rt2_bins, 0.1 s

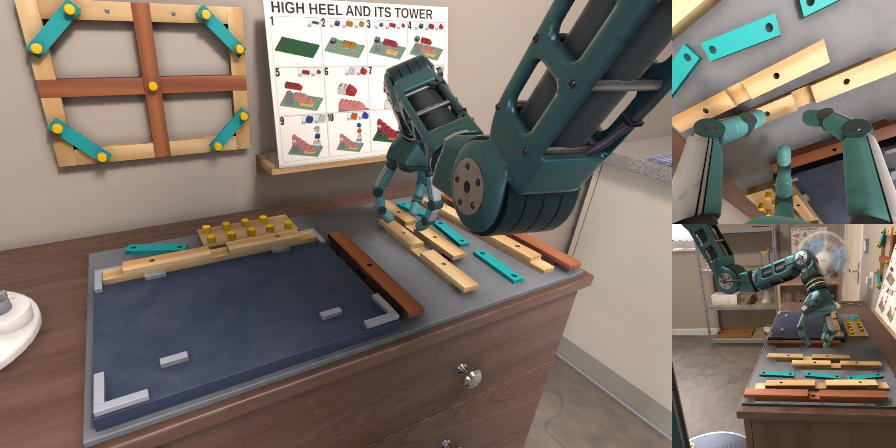R 414 -325 75, 1 1 -100, -16 99 0, 51, tips 0 -33 153, 29 17 152, -29 17 153. Base. Camera 102 296 386, 55 -71 -44, -78 -62 3

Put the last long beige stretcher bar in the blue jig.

0 118 115 128 129 129 114 168 128 128 128 128 128 128 128 128 128 128 128 128
